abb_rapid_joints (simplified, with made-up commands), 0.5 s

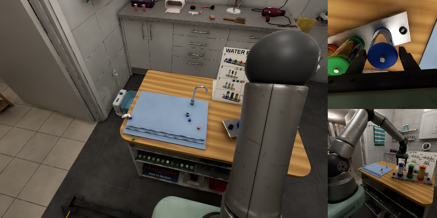R joints -13 33 -37 101 24 54 -43, 543 -125 151, 1 0 -100, -16 99 0, 67. Torso joints 506. Base. Camera 7 167 713, 63 14 -77, 22 -98 0
MoveAbsJ [-13.4,33.2,-36.8,100.9,24.3,53.6,-42.7], v10, fine, tool0;
g_MoveTo 67.2;
Set_torso [505.8];
Set_base [0.0,0.0,0.0];

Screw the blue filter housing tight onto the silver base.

MoveAbsJ [-2.6,30.0,-21.9,100.8,14.2,51.5,-96.0], v150, fine, tool0;
Set_base [0.0,0.1,0.0];
